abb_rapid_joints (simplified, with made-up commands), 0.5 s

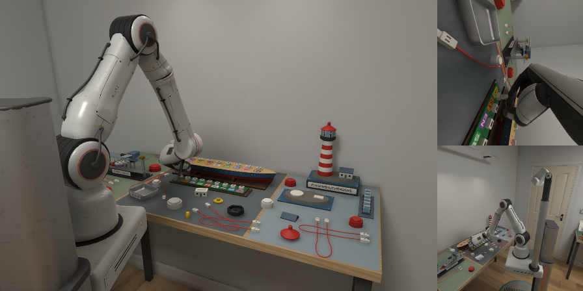R joints 26 31 125 95 58 133, 652 -102 49, 72 -19 -67, 34 94 10, 0, tips 24 55 155, 26 79 157, 9 62 104, -14 57 92, -30 56 84. Torso joints 554. Base. Camera -574 -410 534, 95 11 -29, 11 -99 -2
MoveAbsJ [26.2,30.9,125.1,95.5,58.2,133.4], v10, fine, tool0;
g_MoveTo 0.0;
Set_thumb [23.8,54.7,154.5];
Set_index [25.8,79.2,157.1];
Set_middle [8.6,62.0,103.9];
Set_ring [-14.3,57.2,92.5];
Set_little [-30.2,55.6,83.6];
Set_torso [554.3];
Set_base [0.0,0.0,0.0];

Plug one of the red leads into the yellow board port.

MoveAbsJ [26.2,30.9,125.1,95.5,58.1,133.4], v10, fine, tool0;
g_MoveTo 0.6;
Set_thumb [26.8,73.7,144.5];
Set_index [29.8,60.3,146.1];
Set_middle [8.8,62.1,94.9];
Set_ring [-14.1,57.8,84.3];
Set_little [-29.5,57.1,76.6];
Set_base [0.0,-0.1,0.0];
